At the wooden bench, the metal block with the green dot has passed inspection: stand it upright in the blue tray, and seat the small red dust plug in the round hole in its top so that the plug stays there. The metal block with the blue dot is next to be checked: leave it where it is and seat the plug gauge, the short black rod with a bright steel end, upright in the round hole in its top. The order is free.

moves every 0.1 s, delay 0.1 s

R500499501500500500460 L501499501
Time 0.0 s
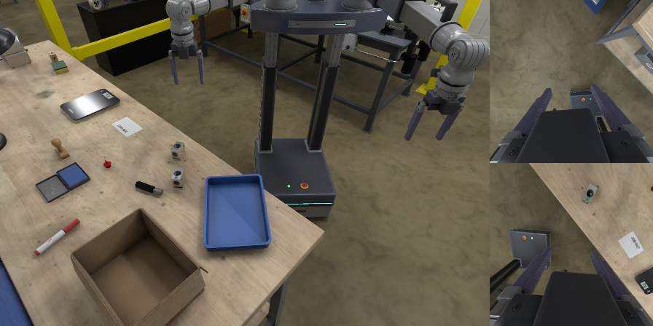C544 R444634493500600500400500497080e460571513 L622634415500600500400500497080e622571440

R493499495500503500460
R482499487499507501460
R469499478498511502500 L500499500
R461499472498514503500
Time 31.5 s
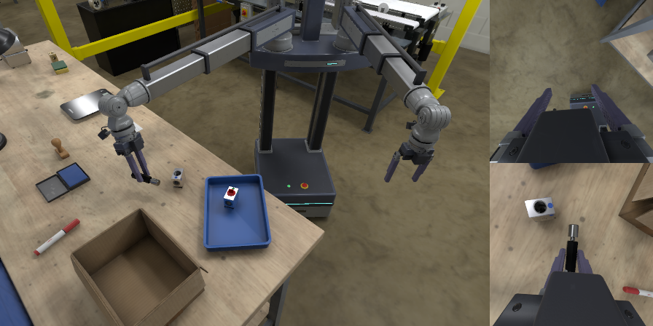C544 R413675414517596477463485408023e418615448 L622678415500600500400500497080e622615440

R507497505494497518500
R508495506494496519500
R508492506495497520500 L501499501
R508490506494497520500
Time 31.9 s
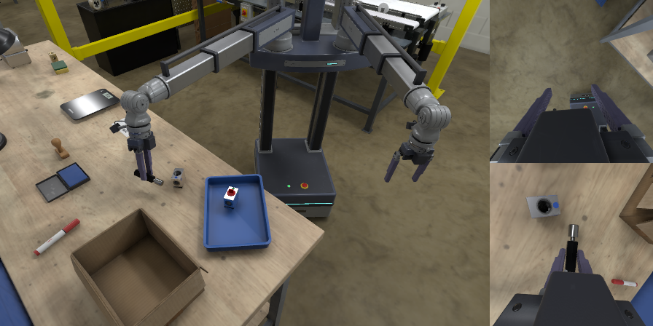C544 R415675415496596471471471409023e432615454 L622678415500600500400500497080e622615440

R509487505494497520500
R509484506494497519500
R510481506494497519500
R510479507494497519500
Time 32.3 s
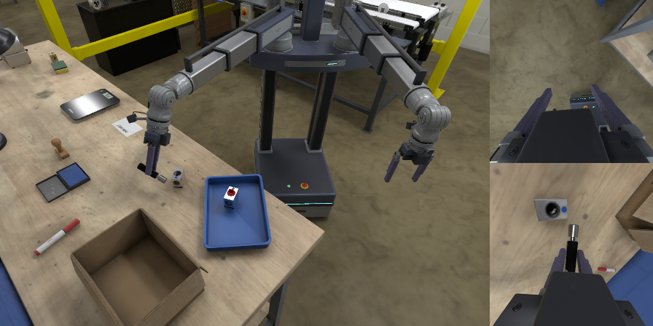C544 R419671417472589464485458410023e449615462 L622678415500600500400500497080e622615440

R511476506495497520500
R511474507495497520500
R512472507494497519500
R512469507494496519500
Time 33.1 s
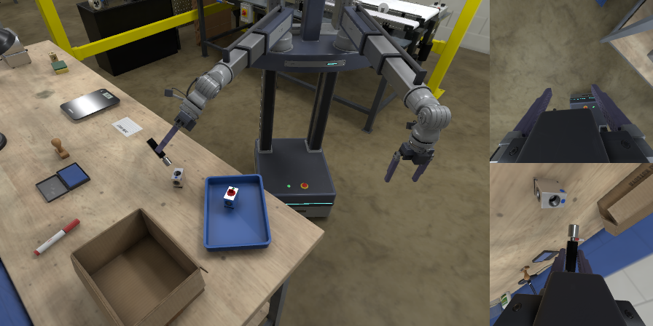C544 R427651422436557448519447418023e478615477 L622678415500600500400500497080e622615440

R513462508494497520500
R512462508495497519500
R512463507495497518500
R510469506495498515500
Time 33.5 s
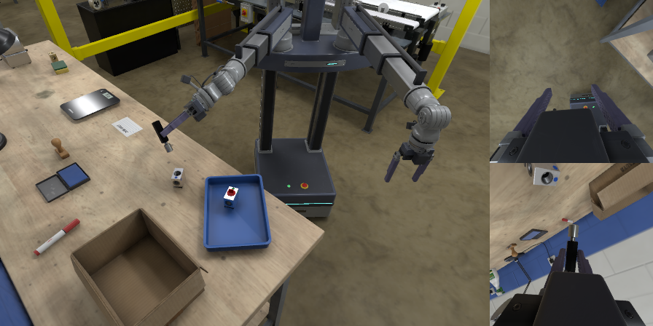C544 R432637425426535442537448423023e488615484 L622678415500600500400500497080e622615440

R508476505496498511500
R504486503498499506500
hold
hold
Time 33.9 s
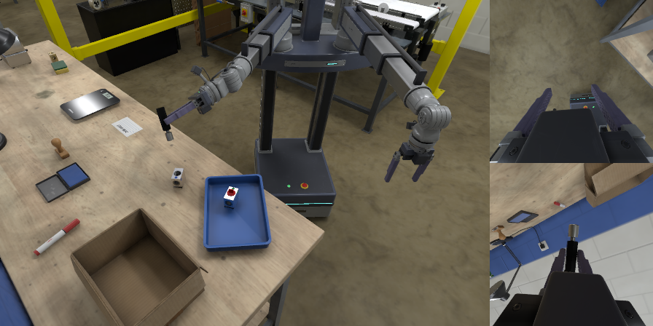C544 R436628426424520439547451426023e492615488 L622678415500600500400500497080e622615440

hold
R501498501
R501500501 L500500501
R500505501e500506500 L500505501e500506500
R500512501e500514500 L500513501e500514500
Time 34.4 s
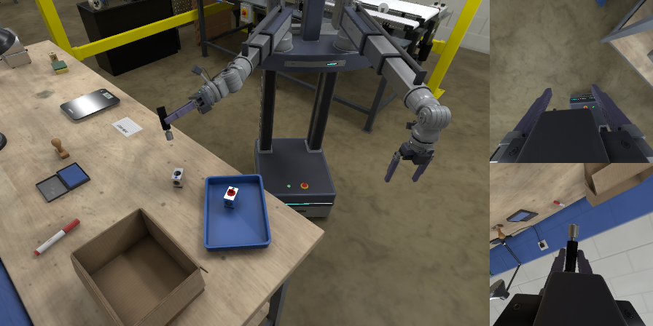C544 R436628426424520439547451426023e492615488 L622678415500600500400500497080e622615440

R500520501e500520500 L500521500e500520500
R501526501e500524500 L501527500e500524500
R501529501e499525499 L501530501e500525500
R500527501e499524499 L501529501e500524501
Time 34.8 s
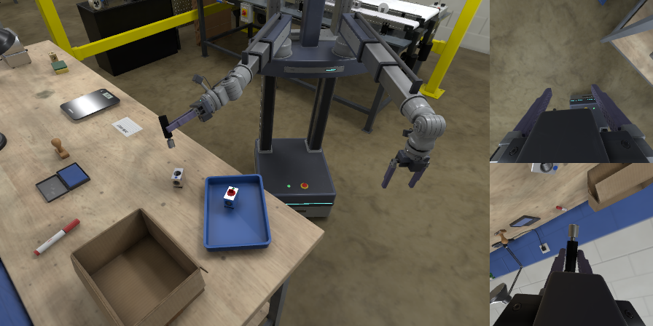C544 R436638426424521439546452426023e492625488 L622688415500600500400500497080e622625440

R500526501e499524499 L500530501e500524500
R500525500e500524499 L500530500e500524500
R501525500e500524499 L500530501e500524500
R501524501e500524500 L500529501e500524500
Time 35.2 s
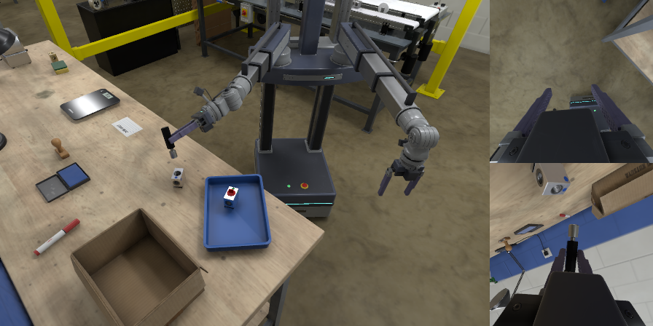C544 R435647426424521439546452426023e492633488 L622697415500600500400500497080e622633440

R500525501e500524500 L500529501e500524500
R500524501e500524500 L500529500e500524500
R500521501e500524500 L500526500e500524500
R501515501e501520501 L500519501e500520500
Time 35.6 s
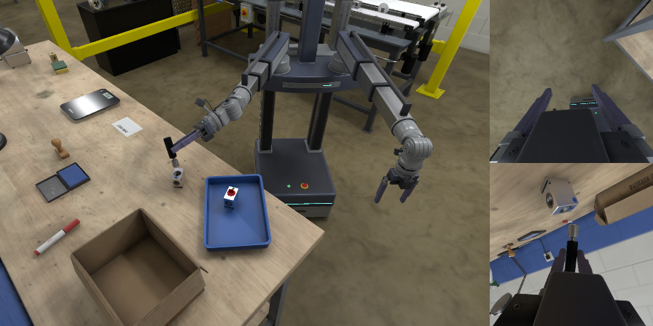C544 R435657426424521439546452426023e492643488 L622707415500600500400500497080e622643440

Re501511500 L501510501e500511500
Le500503500
hold
hold
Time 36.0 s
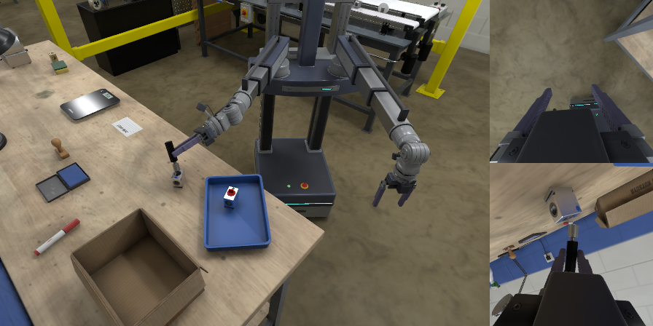C544 R436660426424520439547452426023e492648488 L622710415500600500400500497080e622648440

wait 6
R500499501
hold
hold
R500498501
hold
hold
R501500499504500502500
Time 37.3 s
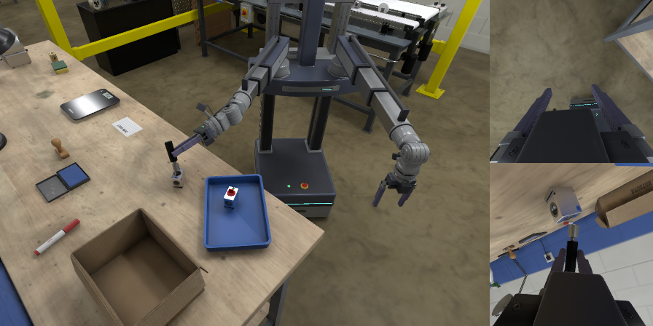C544 R435661426424520439547451426023e492648488 L622711415500600500400500497080e622648440

R502501497507500504500
R502502496509500506500
R502502496510500506500
R503503496512500507500
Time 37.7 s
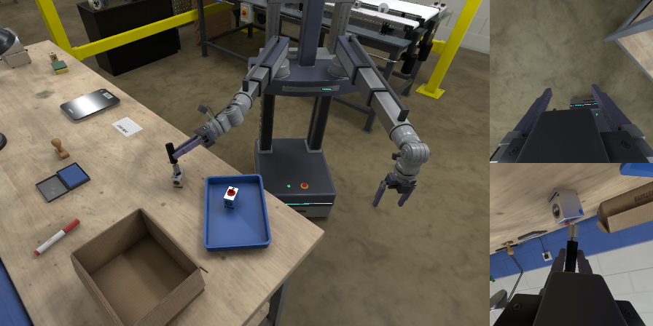C544 R436662425422522441550464421023e493648485 L622711415500600500400500497080e622648440

R503503495512500507500
R502502497509500505500
R501500500
R500499503
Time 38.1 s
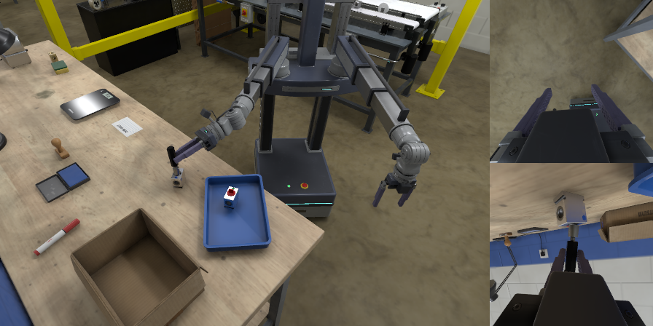C544 R437663423421524444551477417023e494648482 L622711415500600500400500497080e622648440

R499498503501500501500
R500499501503500502500
R501500499506500503500
R503501497508500504500
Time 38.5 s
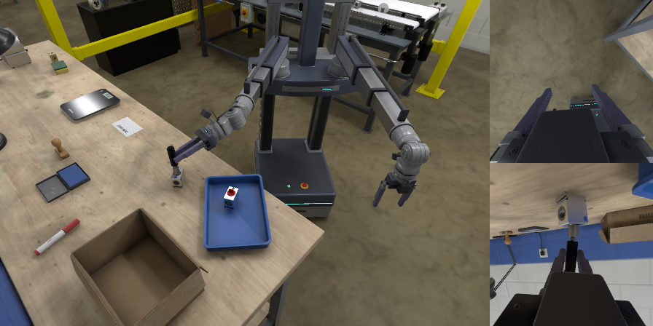C544 R437663424420524445552480417023e494648483 L622711415500600500400500497080e622648440

R503501496509500505500
R503501495510500506500
R503501495510500505500
R502501496507500503500
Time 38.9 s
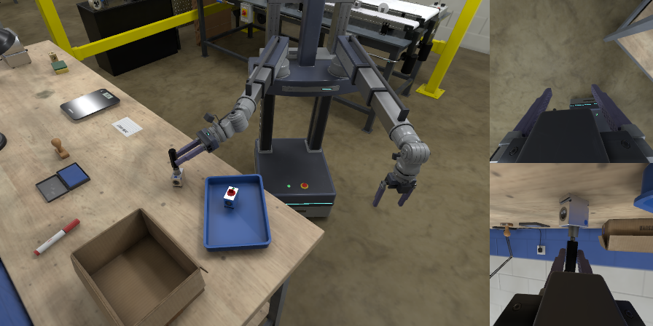C544 R438664422418525448553495415023e496648479 L622711415500600500400500497080e622648440

hold
R501498500
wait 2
R501500501 L500501501
R501505501e500507500 L500506501e500507500
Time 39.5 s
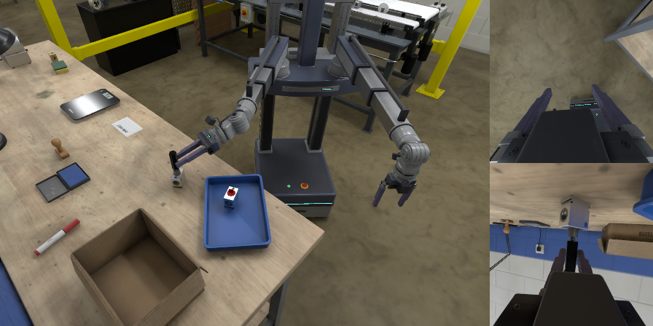C544 R438665421418526449553500415023e496648477 L622711415500600500400500497080e622648440

R500510501e500512500 L500511501e500512500
R500510501e500512500 L500511500e500512500
hold
hold
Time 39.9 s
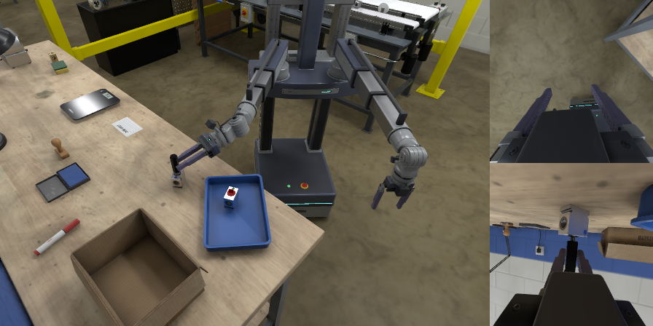C544 R438668421418526449553500415023e496652477 L622715415500600500400500497080e622652440

hold
R500499501500500500527
hold
hold
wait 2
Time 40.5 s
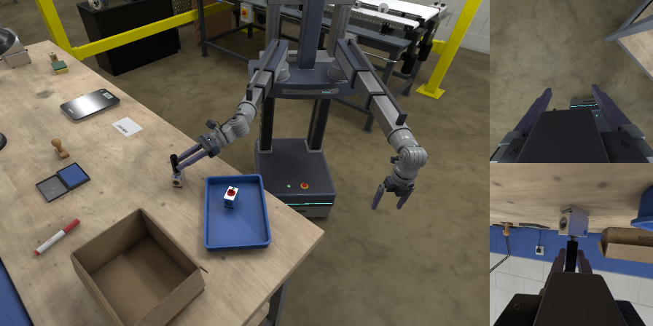C544 R438668421418526449553500415027e496652477 L622715415500600500400500497080e622652440

hold
hold
hold
hold
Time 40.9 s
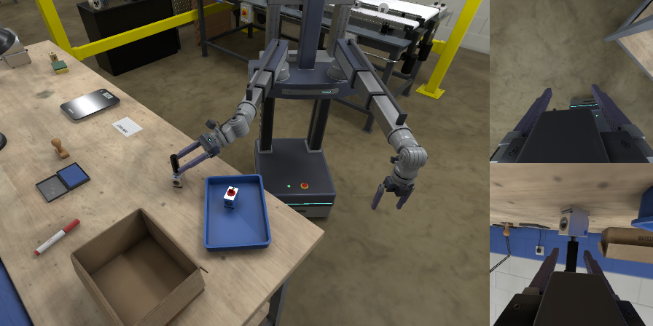C544 R438668421418526449553500415050e496652477 L622715415500600500400500497080e622652440

hold
R501498500 L500498501
R501494500e500495499 L500494501e500495500
R500487501e500488500 L500487501e500488500
R500479501e500481500 L500479500e500481500
R500472501e500477500 L501472500e500477500
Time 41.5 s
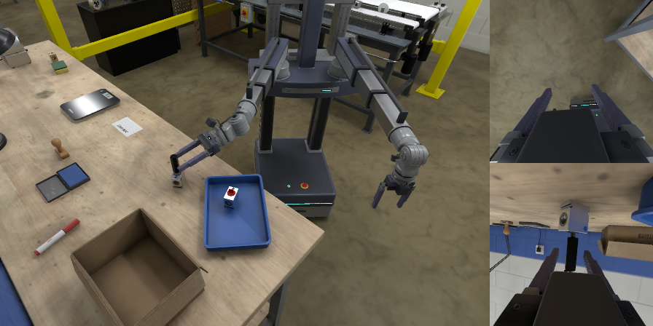C544 R438665421418526449553500415050e496650477 L622712415500600500400500497080e622650440

R500468501e501475500 L501468501e500475500
R500469501e501476500 L501468501e500476501
R500471501e501476500 L500468501e500476500
R501472500e501476500 L500469500e500476500
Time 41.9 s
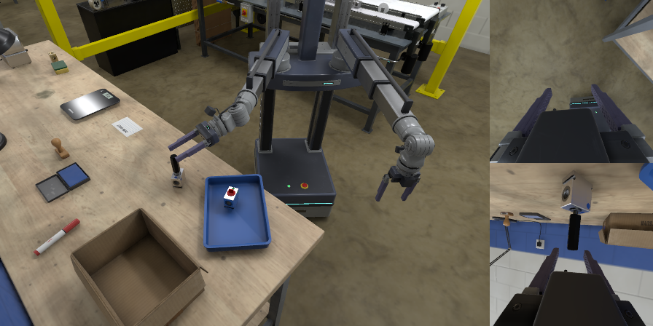C544 R438654421418525449553500415050e497640477 L622702415500600500400500497080e622640440

R501471500e501476500 L500468500e500476500
R500472501e500476500 L500468501e500476500
R500472501e500476500 L500468501e500476501
R500475501e500476500 L500471501e500476500
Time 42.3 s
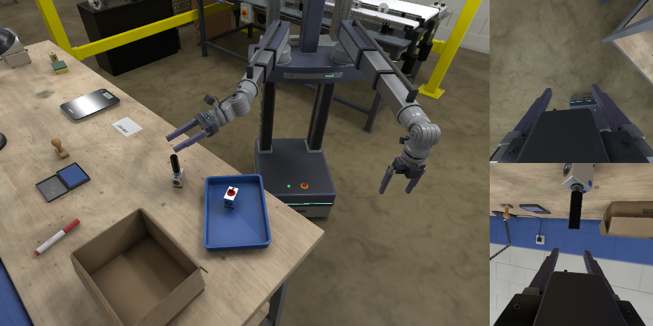C544 R438644421418524449553500415050e497630477 L622692415500600500400500497080e622630440

R500480501e499478499 L500477500e500478500
R500489501e499487499 L500486501e500487500
hold
hold
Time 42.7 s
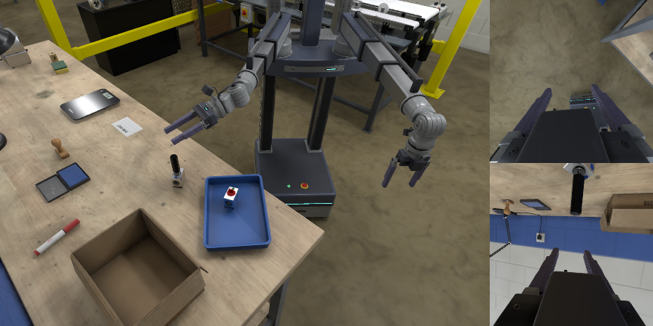C544 R438638421418526449553500415050e496622477 L622684415500600500400500497080e622622440

hold
hold
hold
hold
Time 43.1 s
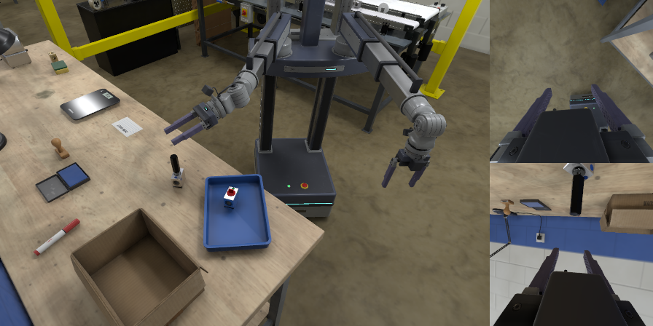C544 R438638421418526449553500415050e496622477 L622685415500600500400500497080e622622441

hold
hold
hold
hold
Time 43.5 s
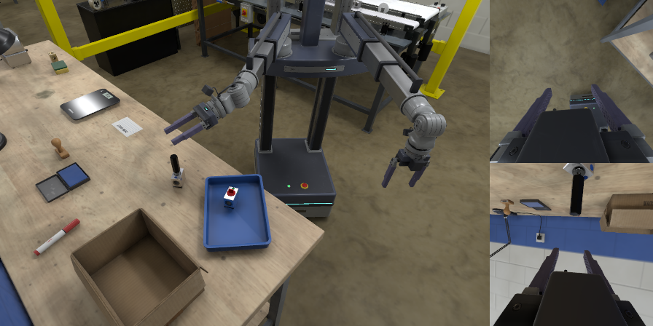C544 R438638421418526449553500415050e496622477 L622685415500600500400500497080e622622440

done
